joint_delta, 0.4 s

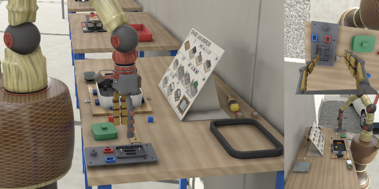R joints 72 7 34 100 0 39 -59, 186 -476 90, 0 1 -100, 23 97 1, 90. Torso joints 229. Base. Camera -467 -1617 658, 50 80 -33, 85 -53 1

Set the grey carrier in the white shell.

R529544497457494498560500 B500500500
